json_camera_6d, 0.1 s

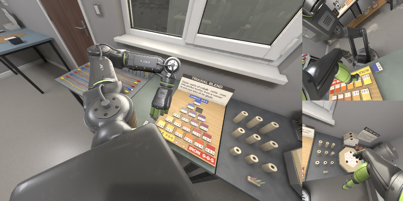R 446 87 82, 0 66 75, 89 -35 31, 96, tips 15 -12 123, 21 106 124, 4 106 125, -13 107 122, -28 104 102. L 31 57 514, 0 67 74, 39 -68 62, 47, tips 15 -16 124, 24 -78 125, 7 -78 125, -10 -40 66, -21 -39 60. Base. Head 62 49. Camera 597, 0 -66 -75
{"right": {"position": [0.446, 0.087, 0.082], "rotation": [-0.461, -0.667, 0.585, 0.887, -0.345, 0.306], "gripper": 0.096, "thumb": [0.015, -0.012, 0.123], "index": [0.021, 0.106, 0.124], "middle": [0.004, 0.106, 0.125], "ring": [-0.013, 0.107, 0.122], "little": [-0.028, 0.104, 0.102]}, "left": {"position": [0.031, 0.057, 0.514], "rotation": [-0.920, -0.289, 0.264, 0.392, -0.682, 0.618], "gripper": 0.047, "thumb": [0.015, -0.016, 0.124], "index": [0.024, -0.078, 0.125], "middle": [0.007, -0.078, 0.125], "ring": [-0.010, -0.040, 0.066], "little": [-0.021, -0.039, 0.060]}, "base": [0.000, 0.000, 0.000], "head": [1.091, 0.850]}

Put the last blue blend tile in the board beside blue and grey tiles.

{"right": {"position": [0.445, 0.086, 0.082], "rotation": [-0.462, -0.666, 0.586, 0.887, -0.347, 0.305], "gripper": 0.096, "thumb": [0.015, -0.012, 0.123], "index": [0.021, 0.106, 0.124], "middle": [0.004, 0.106, 0.125], "ring": [-0.013, 0.107, 0.122], "little": [-0.028, 0.104, 0.102]}, "left": {"position": [0.028, 0.058, 0.517], "rotation": [-0.919, -0.291, 0.267, 0.395, -0.680, 0.617], "gripper": 0.047, "thumb": [0.015, -0.015, 0.124], "index": [0.024, -0.078, 0.125], "middle": [0.007, -0.078, 0.125], "ring": [-0.010, -0.040, 0.066], "little": [-0.021, -0.039, 0.059]}, "base": [0.000, 0.000, 0.000], "head": [1.088, 0.850]}
